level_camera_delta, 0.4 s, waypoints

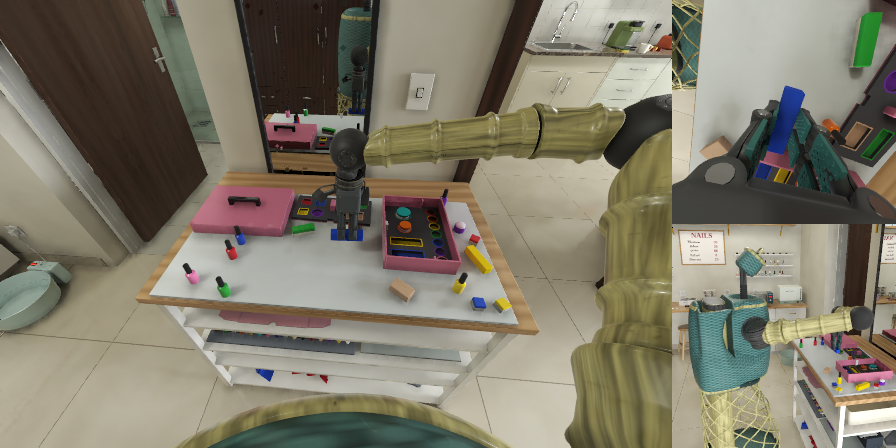R 30 496 515, 0 100 0, 4 0 100, 23. Base. Head -7 43. Camera 617, 0 68 73, 100 0 0

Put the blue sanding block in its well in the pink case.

R665508494500507500492 B500500500 E500500
